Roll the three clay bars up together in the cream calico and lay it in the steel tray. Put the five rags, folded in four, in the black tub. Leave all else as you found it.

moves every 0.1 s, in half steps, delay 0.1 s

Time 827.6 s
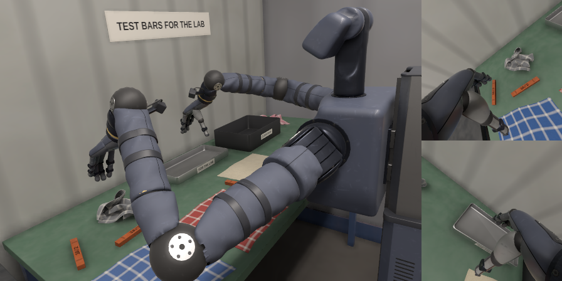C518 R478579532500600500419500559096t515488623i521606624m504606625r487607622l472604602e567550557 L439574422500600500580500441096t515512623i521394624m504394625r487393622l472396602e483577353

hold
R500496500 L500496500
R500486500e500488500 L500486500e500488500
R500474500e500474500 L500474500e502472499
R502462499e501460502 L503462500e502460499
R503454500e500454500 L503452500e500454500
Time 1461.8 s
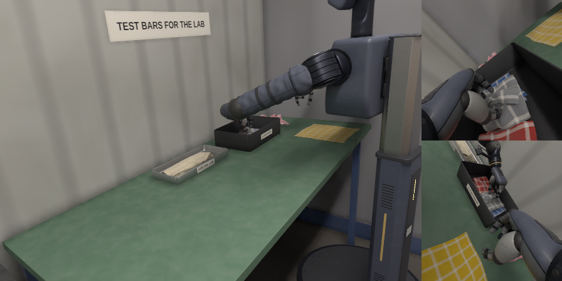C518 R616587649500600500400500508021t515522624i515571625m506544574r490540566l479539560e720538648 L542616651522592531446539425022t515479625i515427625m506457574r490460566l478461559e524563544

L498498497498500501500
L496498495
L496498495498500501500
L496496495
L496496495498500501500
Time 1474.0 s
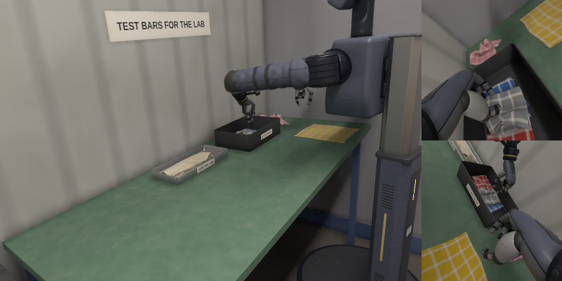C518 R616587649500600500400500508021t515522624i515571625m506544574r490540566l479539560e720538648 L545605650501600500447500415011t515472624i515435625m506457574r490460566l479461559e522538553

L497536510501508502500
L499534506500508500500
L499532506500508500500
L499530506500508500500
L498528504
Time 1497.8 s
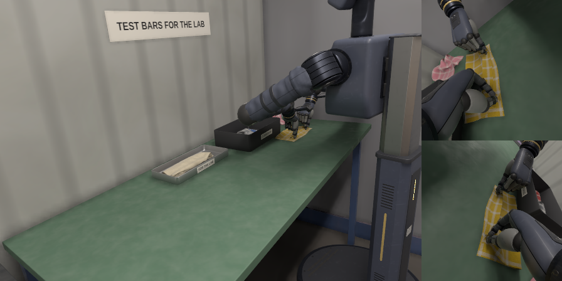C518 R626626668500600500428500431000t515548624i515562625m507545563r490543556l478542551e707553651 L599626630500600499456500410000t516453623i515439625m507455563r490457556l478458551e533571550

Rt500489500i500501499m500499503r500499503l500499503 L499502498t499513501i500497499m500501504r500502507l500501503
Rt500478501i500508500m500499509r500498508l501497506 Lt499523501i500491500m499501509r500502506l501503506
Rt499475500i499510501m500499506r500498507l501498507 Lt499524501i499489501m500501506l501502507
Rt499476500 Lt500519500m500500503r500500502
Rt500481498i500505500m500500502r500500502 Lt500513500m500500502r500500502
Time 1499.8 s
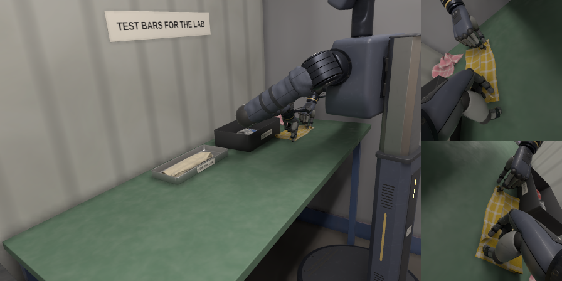C518 R629626670500600500428500431010t515527624i516562624m507544568r490541560l479540554e708553651 L598626626500600500456500410020t515477624i515428626m507457574r490459566l478461560e531572547

R501492502t500499501i500500501r500500502l500500502 L499490498
R501484502m500500502r500500502 L499484498
R501476502t500497500i499508500m500500502r500500502l500500502 L500478497
R501472502t500496500i499509500m500500502r500500502 L499474498
R501472502500498500500t500499500i499505500m500500502r500500502l500500502 L498470497e490480503
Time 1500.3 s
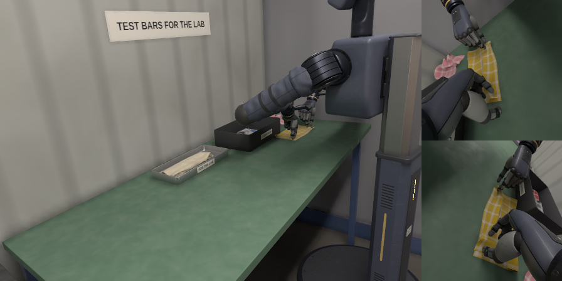C518 R630622671500600500428500431015t515525624i515566625m506543571r490541563l479540557e708552651 L597622626500600500456500410020t515477624i515428626m507457574r490459566l478461560e530570546

R499468506t500492500i500509500m500500502r500500502 L494462492500498500500e486480498
R497462512500496500500m500500502 L492456486500494500500e482480493
R494456519499494498500m500500502r500499501l500499501 L489446478500492500500
R492452523499492498500 L484440472500490500500
R490452527500492500500 L480438470500488500500
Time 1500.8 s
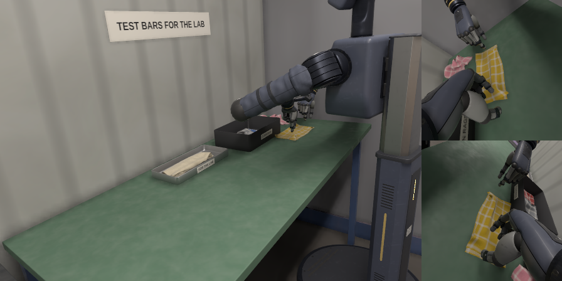C518 R629612674500600500431500428028t515517624i515577625m506543574r490540566l478539559e708549652 L595610622500600500460500408020t515477624i515428626m507457574r490459566l478461560e527565545

R490454527500490500500 L481440472500488500500
R492462523500492500500 L486450475500490500500
R493472518500494500500 L488462481500492500500
R497484510 L494480489
hold
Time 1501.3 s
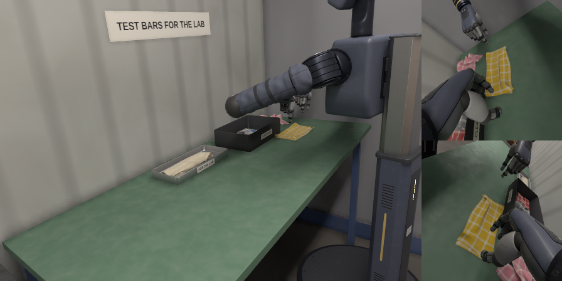C518 R627602680500600500436500423029t515516624i515577625m506543574r490540566l478539559e702547655 L591597616500600501469501405020t515477624i515428626m507457574r490459566l478461560e521560541

R500500500
L500500500
R500504500
R496518501
R494536502
R491552504500498500500e481514502
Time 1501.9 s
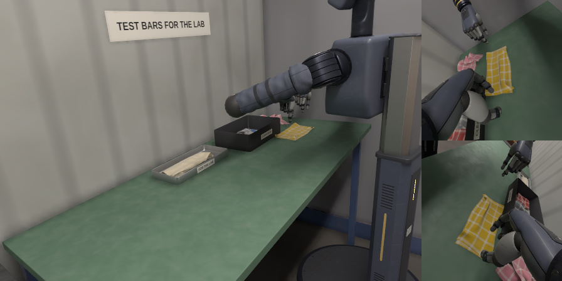C518 R627603680500600500436500423029t515516624i515577625m506543574r490540566l478539559e701548655 L591597615500600500469500405020t515477624i515428626m507457574r490459566l478461560e521559541

R489560506498498501500e477518502
R489560506
R491560504
R492552503500498500500
R496542501
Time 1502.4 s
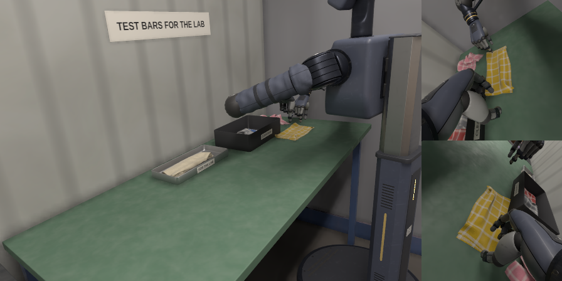C518 R624619682499600499437499423029t515516624i515577625m506543574r490540566l478539559e695553655 L591597615500600500469500405020t515477624i515428626m507457574r490459566l478461560e521559541

R497530500
R500522500
R500514500
R500508500
R500508500 L500500500
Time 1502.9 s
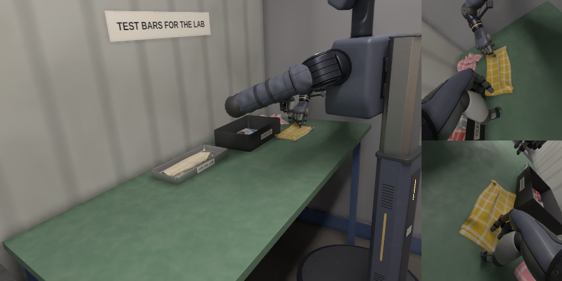C518 R623626682499600499437499422029t515516624i515577625m506543574r490540566l478539559e692557655 L591597615500600500469500405020t515477624i515428626m507457574r490459566l478461560e521559541

hold
Rt500505500i500497500
Ri500496500
R502508499
Rt500505500i500496500
R500508497498500501500i500496500
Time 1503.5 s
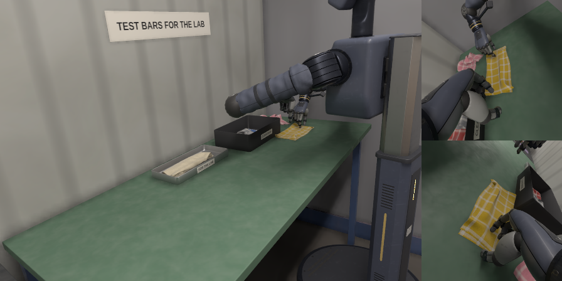C518 R623626682499600499437499422027t515517624i515575625m506543574r490540566l478539559e692557655 L591597615500600500469500405020t515477624i515428626m507457574r490459566l478461560e521559541

Rt500505500i500496500
Rt500501500i500496500
Ri500496500
Ri500496500
Ri500496500
Ri500495500
Ri500495500
R503508500i500495500 L501500502
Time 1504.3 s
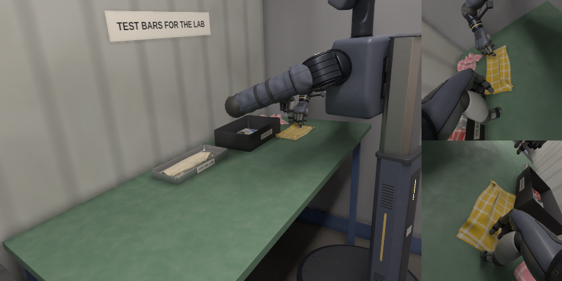C518 R623626682499600499437499422024t515516625i515568625m506543574r490540566l478539559e692557655 L591597615500600500469500405020t515477624i515428626m507457574r490459566l478461560e521559541

Ri500495500
Ri500494500
Ri501494500
Ri501493500
Ri501493500
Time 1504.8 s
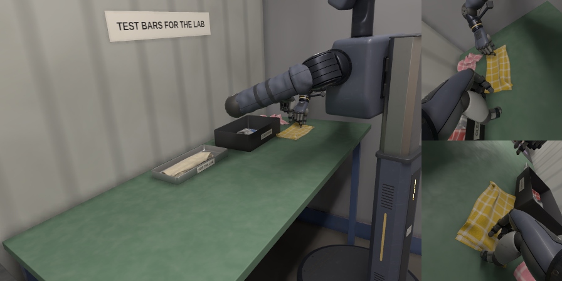C518 R623626682498600499437498422021t515517625i515561626m506543574r490540566l478539559e692557655 L591597615500600500469501405020t515477624i515428626m507457574r490459566l478461560e521559541

R504510502i501492499
Ri501492499
Rt500504500i501495499
Rt500509499i501492497m500500499r500500499l501500499
Rt500514498i502488496m500500497r500500497l501500497
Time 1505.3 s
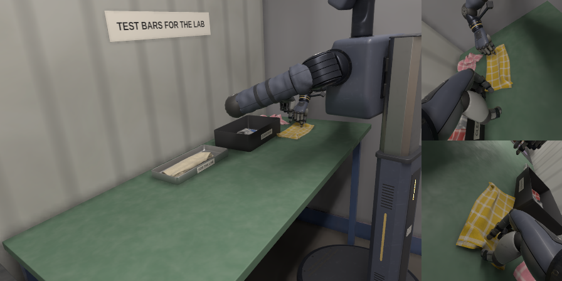C518 R623626682498600499437498422015t515518624i516554626m506543574r490540566l478539559e692557655 L591597615500600500469501405020t515477624i515428626m507457574r490459566l478461560e521559541

Rt501517497i502489495
R499508496m500500497r500500497l501500497
Rt501512498i501495498m500500497r500500497l501501497
R496508495m500500497r500500497
R495508494t501512498i501493497m500500497r500500497l500500498
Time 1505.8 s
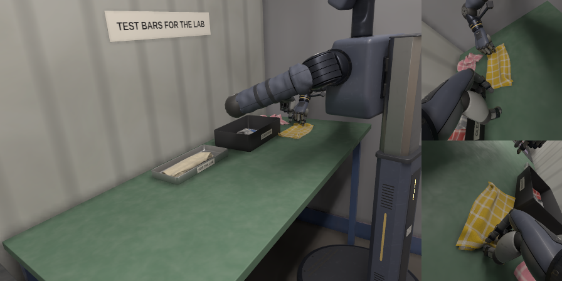C518 R623626682499600499437499422001t515527624i518543623m506543570r490540562l479539555e692557655 L591597615500600500469500405020t515477624i515428626m507457574r490459566l478461560e521559541

R495508494t501513498m500500497r500500497l500500498 L498500501
R497508492m500500497
R496508491m500500497r499501498l500501499
R496508491t501513497l500501499
R496508491m500501498r500501499
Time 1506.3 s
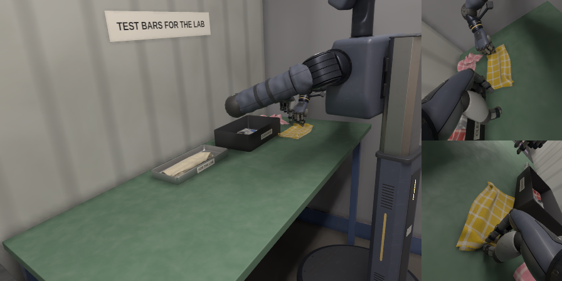C518 R622626681499600499437499422000t515528624i518543623m506543565r490540558l479540552e692557655 L591597615500600500469500405020t515477624i515428626m507457574r490459566l478461560e521559541

R496508491r500502499l500501499
R494508492m500501499
R494508492l500501499
R496508491r500501499
R497508492
